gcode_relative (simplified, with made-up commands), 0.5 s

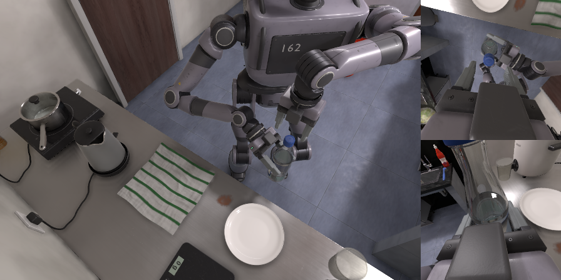R 434 -83 134, 71 59 -38, 64 -76 2, 67. L 421 -93 315, -1 0 -100, -62 -78 1, 65. Camera 813 -308 877, -55 -1 -83, 4 100 -4

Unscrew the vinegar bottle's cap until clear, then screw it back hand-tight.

T1 G91 G1 X0.0 Y0.0 Z0.0 A0.0 B0.0 C0.0 S57.0
T2 G91 G1 X3.5 Y4.1 Z-35.4
